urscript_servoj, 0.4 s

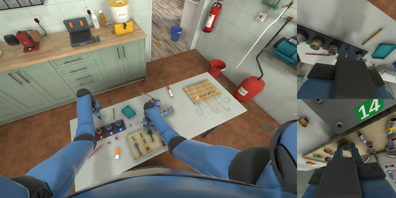R joints -20 19 60 10 -102 24, 409 -54 842, -44 3 -90, -6 -100 0, 30. L joints 13 27 65 3 -102 19, 546 311 921, -16 -10 -98, 52 -85 0, 11. Torso joints 810. Base. Camera 102 -8 1725, 57 -6 -82, -11 -99 0
servoj([-0.3508, 0.3240, 1.0465, 0.1804, -1.7872, 0.4109]) # right
rq_move(175) # right
servoj([0.2291, 0.4712, 1.1298, 0.0580, -1.7836, 0.3278]) # left
rq_move(226) # left
set_torso([0.810])
set_base([0.000, 0.000, 0.0000])

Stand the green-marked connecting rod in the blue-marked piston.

servoj([-0.3508, 0.3192, 1.0692, 0.1809, -1.8045, 0.4141]) # right
rq_move(255) # right
servoj([0.2291, 0.4708, 1.1308, 0.0581, -1.7841, 0.3278]) # left
rq_move(254) # left
set_base([0.000, 0.000, -0.0001])
